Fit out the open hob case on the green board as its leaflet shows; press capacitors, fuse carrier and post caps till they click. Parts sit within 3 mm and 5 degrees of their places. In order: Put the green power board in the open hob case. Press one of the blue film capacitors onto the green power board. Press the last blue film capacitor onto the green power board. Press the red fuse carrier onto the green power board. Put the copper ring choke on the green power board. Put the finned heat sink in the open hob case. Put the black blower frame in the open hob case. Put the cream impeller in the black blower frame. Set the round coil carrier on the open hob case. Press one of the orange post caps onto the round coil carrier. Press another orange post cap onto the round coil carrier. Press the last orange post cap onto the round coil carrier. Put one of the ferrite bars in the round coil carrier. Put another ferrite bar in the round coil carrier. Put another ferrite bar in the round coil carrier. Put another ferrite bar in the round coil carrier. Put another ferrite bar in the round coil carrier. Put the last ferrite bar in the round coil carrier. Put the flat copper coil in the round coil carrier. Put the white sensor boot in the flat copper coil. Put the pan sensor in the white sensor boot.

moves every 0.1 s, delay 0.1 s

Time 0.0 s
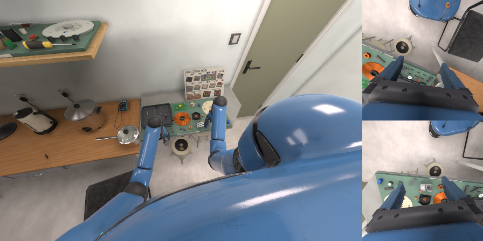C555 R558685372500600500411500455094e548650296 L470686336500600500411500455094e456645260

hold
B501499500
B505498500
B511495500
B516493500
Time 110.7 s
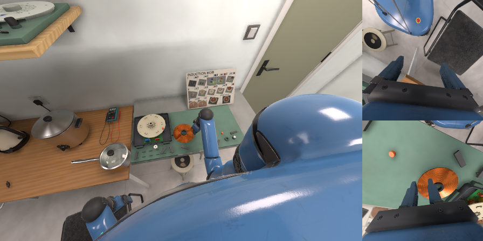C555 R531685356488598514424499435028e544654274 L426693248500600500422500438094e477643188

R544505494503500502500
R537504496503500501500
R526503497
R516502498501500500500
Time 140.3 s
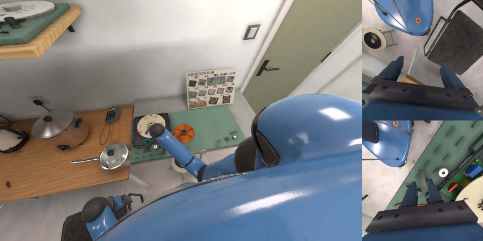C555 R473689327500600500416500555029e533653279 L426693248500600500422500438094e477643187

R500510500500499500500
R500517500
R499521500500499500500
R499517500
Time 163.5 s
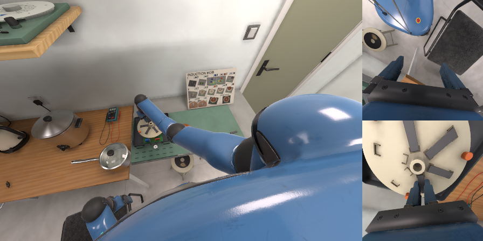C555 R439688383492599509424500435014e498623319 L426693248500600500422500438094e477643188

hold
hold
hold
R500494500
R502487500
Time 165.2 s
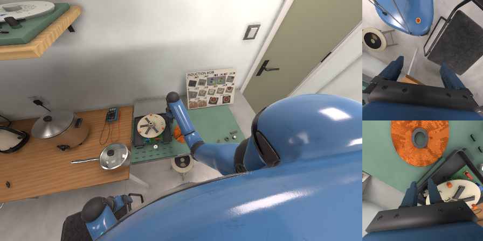C555 R490680377494600506453502412029e528645305 L426693248500600500422500438094e477643188

R555505493499488497500
R556504493499488498500
R555504494500489499500
R555505494500489498500
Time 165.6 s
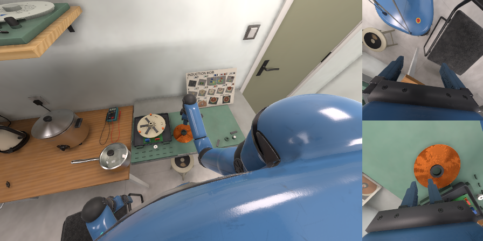C555 R514681374495600505470503405029e537649298 L426693248500600500422500438094e477643188

R556505493499488498500
R555504493499488498500
R555504494500489498500
R555504494500489498500
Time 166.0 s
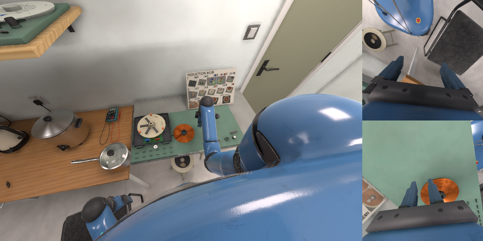C555 R539683371496600503487503401029e544651293 L426693248500600500422500438094e477643188

R555504493499488498500
R555504493499488498500
R555504494499489498500
R555504494499489498500
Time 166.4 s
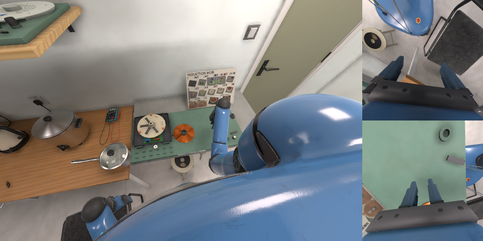C555 R566685367498600502507502400029e551651292 L426693248500600500422500438094e477643188

R555504494500488499500
R555504495500489499500
R550504495499490498500
R543503495499491498500
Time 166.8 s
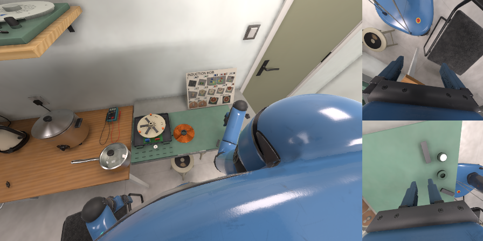C555 R587687365498600501522501402029e556650294 L426693248500600500422500438094e477643188

R531503497500493499500
R519502498500496499500
R509501499
R502500500
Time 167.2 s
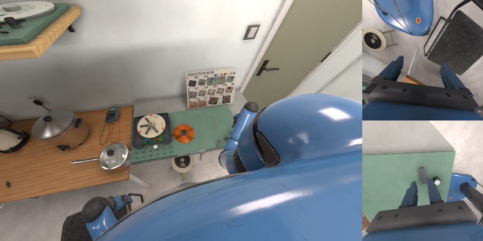C555 R601689363499600500532500405029e561649297 L426693248500600500422500438094e477643187

hold
hold
R500506500500500500494
R500513500
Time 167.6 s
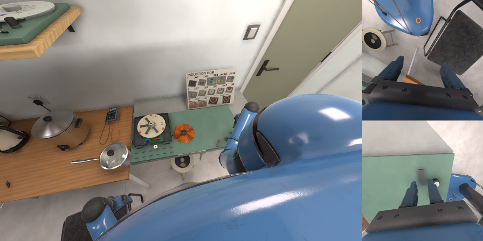C555 R601689363500600500532500405029e562649297 L426693248500600500422500438094e477643188

R500520500
R500523500
R499520500
R499514500
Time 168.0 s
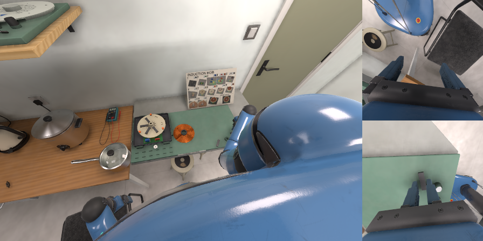C555 R601697363500600500532500405023e561649296 L426693248500600500422500438094e477643188

R500507500
hold
hold
R500499500500500500477
hold
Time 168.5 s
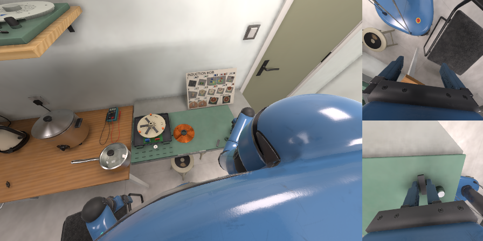C555 R601701363500600500532500405023e561649295 L426693248500600500422500438094e477643188

hold
hold
hold
hold
hold
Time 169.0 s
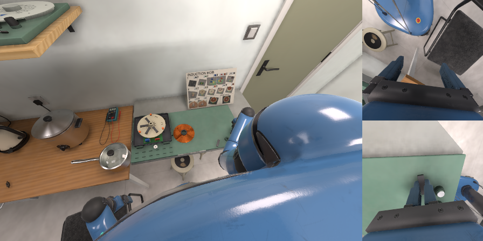C555 R601701363500600500532500405014e561649295 L426693248500600500422500438094e477643188

hold
R500494500
R497489500
R485487501
R471487502500501500500
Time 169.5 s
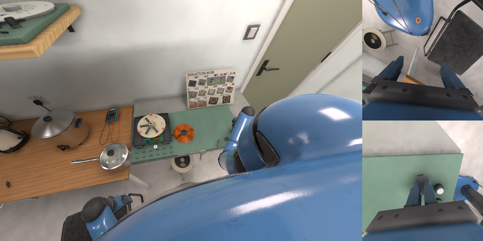C555 R600697364500600500532500405014e560649295 L426693248500600500422500438094e477643187

R459489503
R451492503500502500500
R448494504
R449494504500501501500
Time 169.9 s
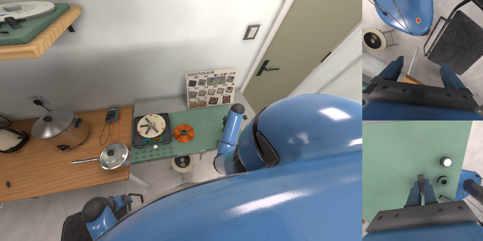C555 R581693365501600500530500405014e554651292 L426693248500600500422500438094e477643188

R449494504500502501500
R449494505
R449495505499501501500
R448495504499502501500
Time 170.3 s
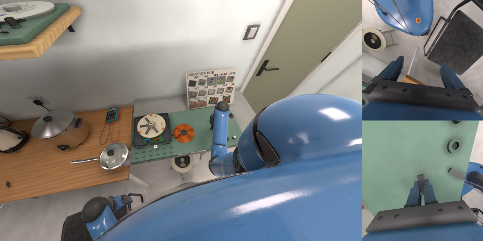C555 R559691367501600500528500404014e548652290 L426693248500600500422500438094e477643188

R448494504
R448494504500501500500
R449494505500502501500
R449494505500502501500
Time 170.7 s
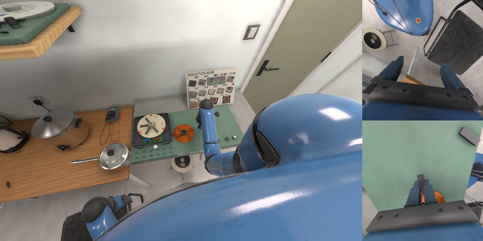C555 R536688368501600500526499403014e544652292 L426693248500600500422500438094e477643187

R448494504
R448493505500501501500
R449494505500502501500
R449494505
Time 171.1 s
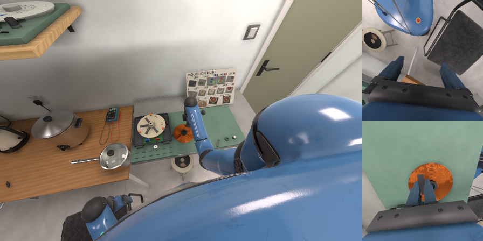C555 R513685370500600499523499403014e537650297 L426693248500600500422500438094e477643187

R448494504500501500500
R449493504500502500500
R449493504
R449494504500501501500
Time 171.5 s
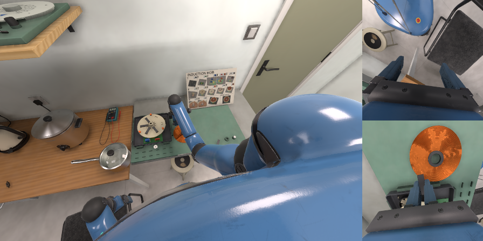C555 R488683372501600499521499402014e525645305 L426693248500600500422500438094e477643187

R449494505500502501500
R450495505
R455498504
R463503503501501500500
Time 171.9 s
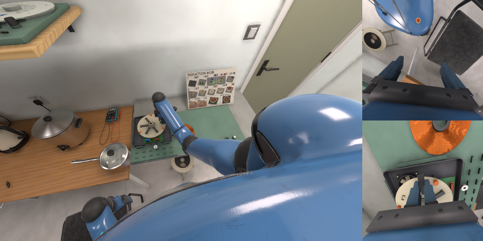C555 R468681374500600499519499402014e516639311 L426693248500600500422500438094e477643187

R477507502
R491509500
R499506500500500501500
hold
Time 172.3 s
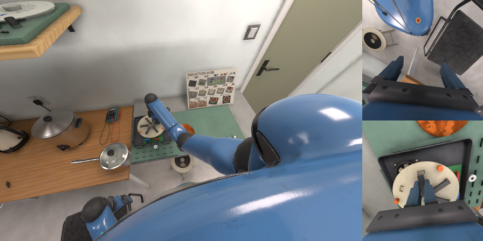C555 R460684375500600500518500402014e510635313 L426693248500600500422500438094e477643187

hold
hold
R500503499
R500506499
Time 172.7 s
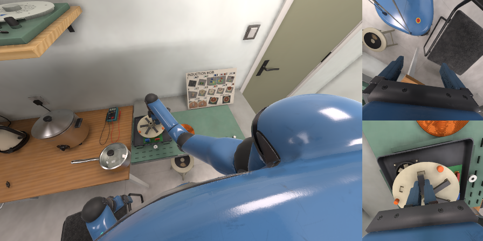C555 R460685375500600500518500402014e510635313 L426693248500600500422500438094e477643188

R500507500
R500506500
R500504500
R500504500
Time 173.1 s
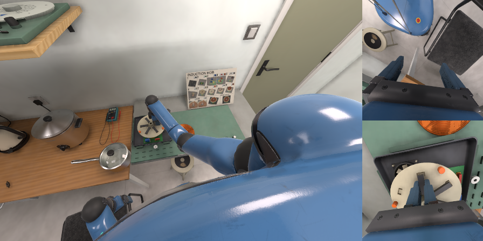C555 R460687375500600500518500402014e510635313 L426693248500600500422500438094e477643188

hold
hold
hold
R501503499
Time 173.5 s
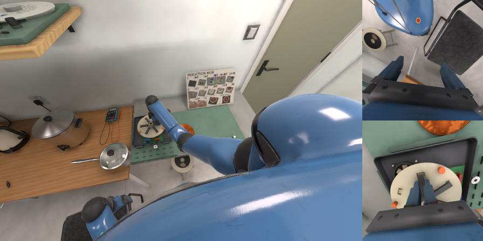C555 R460687375500600500518500402014e510635313 L426693248500600500422500438094e477643188

R502502499
hold
R502502499
R503502499
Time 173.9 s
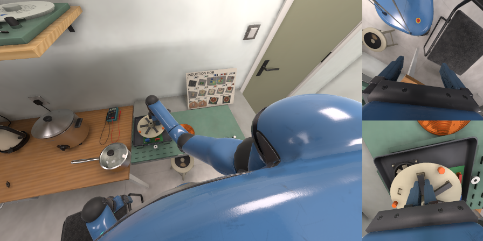C555 R460687375500600500518500402014e510636313 L426693248500600500422500438094e477643188

hold
R502500499
hold
R501500500
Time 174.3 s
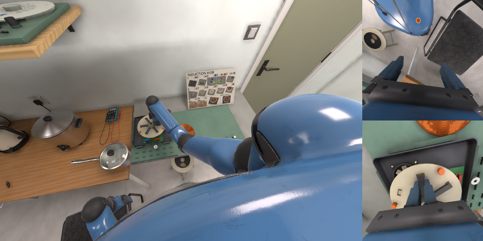C555 R461688374499600500518500402014e511636312 L426693248500600500422500438094e477643187

R500501500
R500501500
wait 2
R500500500
R500500500500500500515
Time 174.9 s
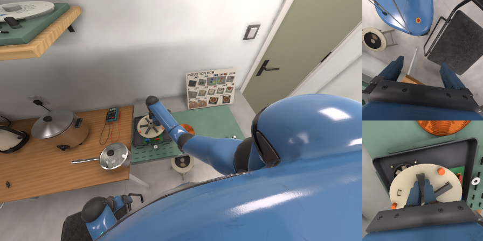C555 R460688374500600500518500402014e510636312 L426693248500600500422500438094e477643187

hold
hold
hold
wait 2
R500494500
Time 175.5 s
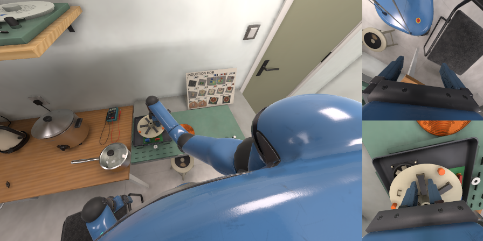C555 R460688374500600500518500402029e510636312 L426693248500600500422500438094e477643187

R502487499500501500500
R512482496500507500500
R524481493501514500500
R538487489501522499500
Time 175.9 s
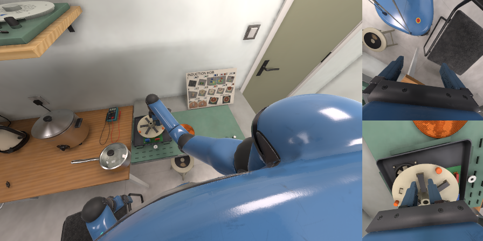C555 R462683374500600500514500401029e512637312 L426693248500600500422500438094e477643187

R548496485501528499500
R553502484501530499500
R553504484502530500500
R552504485502530500500
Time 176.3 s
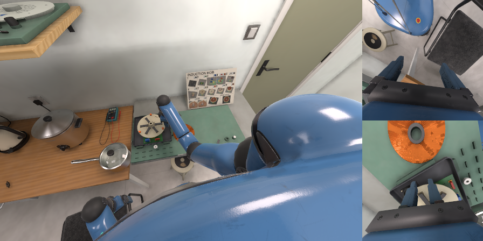C555 R481680368501600502476502403029e523645303 L426693248500600500422500438094e477643188

R552504484502530500500
R552504484502530500500
R552505484502530500500
R552504485502530500500
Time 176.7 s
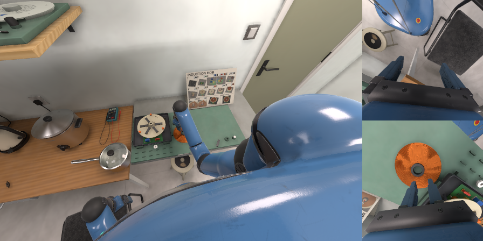C555 R504682361501600505435505424029e535651290 L426693248500600500422500438094e477643188

R552504484501530500500
R552504484501530501500
R552504485502529501500
R552504485502529500500
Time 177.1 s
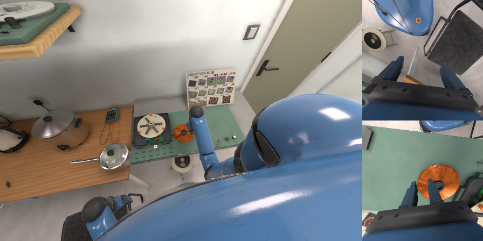C555 R527684355502600507408505460029e543654278 L426693248500600500422500438094e477643188

R552504484502530500500
R552504484503530501500
R551504485503529501500
R546505487502527501500
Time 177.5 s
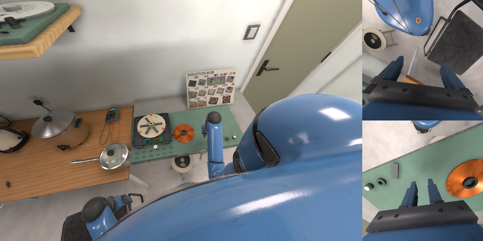C555 R550685348504600509400503504029e545654267 L426693248500600500422500438094e477643188

R540505489502523501500
R528505492502516501500
R516505495501509500500
R507504498
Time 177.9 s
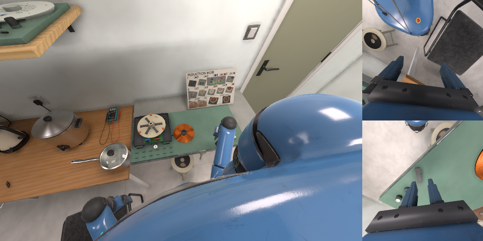C555 R566687343504599511407500537029e543654263 L426693248500600500422500438094e477643188

R502501500
hold
hold
R500506500
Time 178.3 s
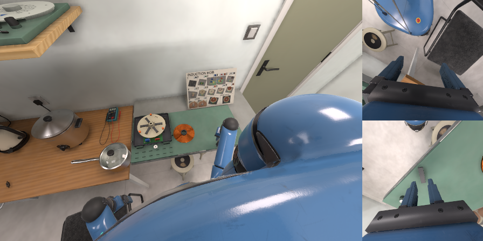C555 R568688342505599511408500540029e543654263 L426693248500600500422500438094e477643188

R500512500
R500520500
R500525500
R500521500
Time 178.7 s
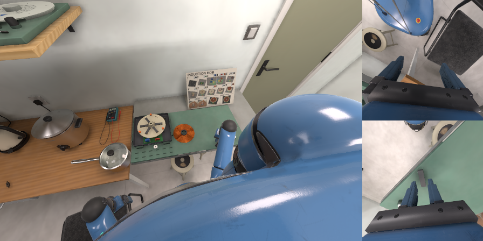C555 R568695342505599511408500540029e543654262 L426693248500600500422500438094e477643188

R500513500
R500506500
hold
hold
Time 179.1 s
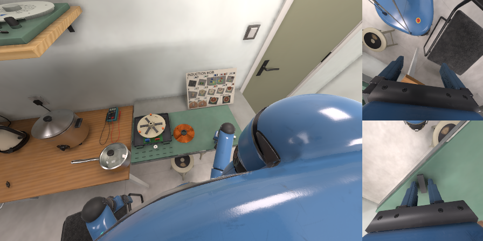C555 R568700342505599511408500540029e542654260 L426693248500600500422500438094e477643188

R500499500500500500471
hold
hold
hold
hold
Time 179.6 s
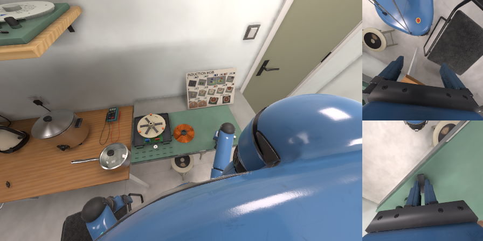C555 R568700342505599511408500540014e542654260 L426693248500600500422500438094e477643188

hold
hold
R500500500
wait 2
R500494500
R497488501
R485486506
R471486511
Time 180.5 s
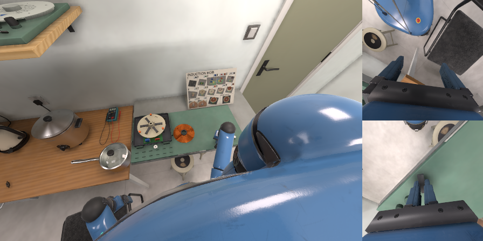C555 R568697343505599511408500540014e542654261 L426693248500600500422500438094e477643188

R460488515
R453491517500499501500
R450493518
R449493519500499501500
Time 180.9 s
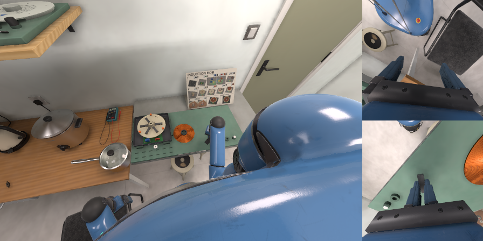C555 R552692349506599511408501540014e545654265 L426693248500600500422500438094e477643188

R449493519
R450493519500499501500
R450493519500498501500
R449493518
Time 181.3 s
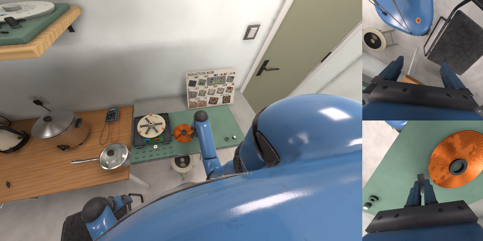C555 R529689357505599511408500538014e544654275 L426693248500600500422500438094e477643187

R449493518
R450493519500499500500
R450493519
R450493519500499501500
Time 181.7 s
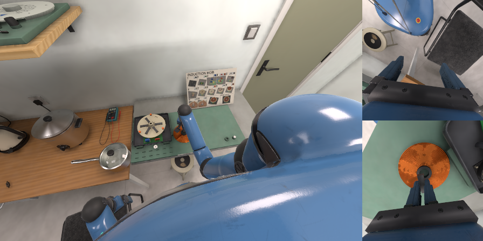C555 R507686365505599511407501537014e536652289 L426693248500600500422500438094e477643188

R449493519500499501500
R450493518500499501500
R450492518
R450492519500499500500
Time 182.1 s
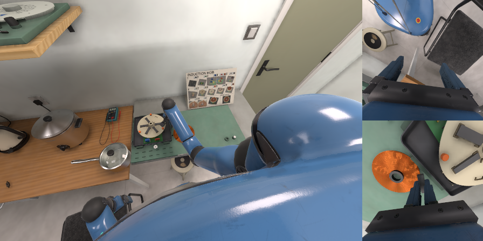C555 R485684373505599511407501536014e524646302 L426693248500600500422500438094e477643187

R450493519500498500500
R451494518
R455497516
R462501514501499501500
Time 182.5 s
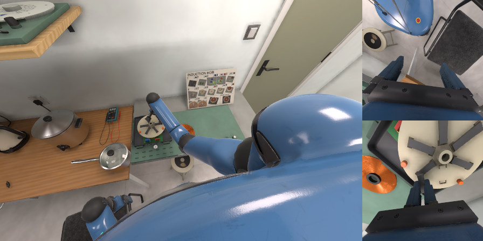C555 R463681381505599511406501534014e510635313 L426693248500600500422500438094e477643187

R477507509
R492510504
R499507501
hold
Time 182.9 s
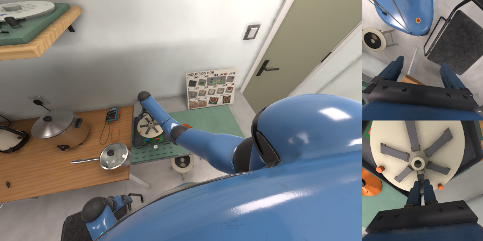C555 R452683385505599511406501533014e503627318 L426693248500600500422500438094e477643187

hold
hold
R501503500
R501506500
